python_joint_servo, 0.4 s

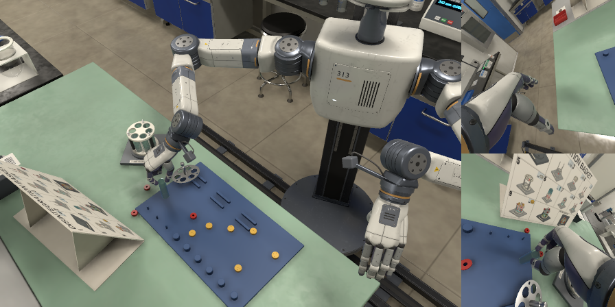R joints 72 83 -79 112 46 -79 85, 501 -504 90, 3 -4 -100, 64 -77 5, 9, tips 15 30 124, 15 64 125, 7 44 67, -10 40 59, -21 39 54. L joints 80 30 -60 100 52 -98 56, 608 112 230, 0 0 -100, -100 0 0, 96, tips 15 12 123, 21 -106 124, 4 -106 125, -13 -107 122, -28 -104 102. Torso joints 625. Base. Camera 1084 14 1008, -61 -28 -74, -37 93 -6
right.servo_j([1.256, 1.452, -1.372, 1.951, 0.799, -1.377, 1.481])
right.gripper.move(0.009)
right.move_thumb(0.015, 0.030, 0.124)
right.move_index(0.015, 0.064, 0.125)
right.move_middle(0.007, 0.044, 0.067)
right.move_ring(-0.010, 0.040, 0.059)
right.move_little(-0.021, 0.039, 0.054)
left.servo_j([1.401, 0.529, -1.039, 1.742, 0.902, -1.709, 0.975])
left.gripper.move(0.096)
left.move_thumb(0.015, 0.012, 0.123)
left.move_index(0.021, -0.106, 0.124)
left.move_middle(0.004, -0.106, 0.125)
left.move_ring(-0.013, -0.107, 0.122)
left.move_little(-0.028, -0.104, 0.102)
torso.move(0.625)
base.move(0.000, 0.000, 0.000)

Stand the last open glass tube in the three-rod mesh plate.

right.servo_j([1.320, 1.483, -1.298, 1.966, 0.878, -1.458, 1.389])
right.gripper.move(0.000)
right.move_thumb(0.015, 0.042, 0.121)
right.move_index(0.017, 0.054, 0.122)
right.move_middle(0.007, 0.044, 0.064)
right.move_ring(-0.010, 0.041, 0.057)
right.move_little(-0.021, 0.040, 0.052)
